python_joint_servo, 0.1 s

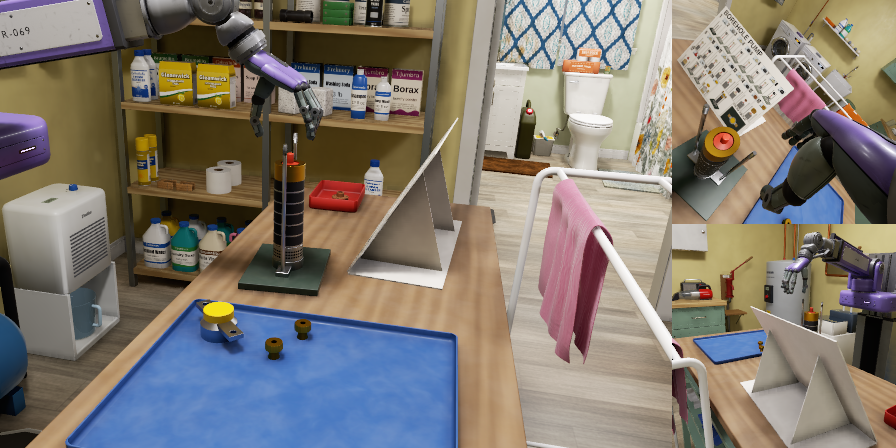R joints -10 101 21 3 -64 -4, 638 133 304, 0 0 -100, 97 24 0, 72, tips 15 4 122, 21 91 122, 4 91 123, -12 91 119, -28 91 104. Torso joints 705. Base. Camera 908 -838 503, -17 92 -34, 98 19 5
arm.servo_j([-0.182, 1.770, 0.021, 0.047, -1.125, -0.066])
arm.gripper.move(0.072)
arm.move_thumb(0.015, 0.004, 0.122)
arm.move_index(0.021, 0.091, 0.122)
arm.move_middle(0.004, 0.091, 0.123)
arm.move_ring(-0.012, 0.091, 0.119)
arm.move_little(-0.028, 0.091, 0.104)
torso.move(0.705)
base.move(0.000, 0.000, 0.000)

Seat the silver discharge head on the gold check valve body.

arm.servo_j([-0.055, 1.744, 0.018, 0.195, -1.131, -0.321])
arm.move_thumb(0.015, 0.005, 0.122)
arm.move_index(0.021, 0.091, 0.123)
arm.move_ring(-0.013, 0.091, 0.119)
arm.move_little(-0.028, 0.091, 0.103)
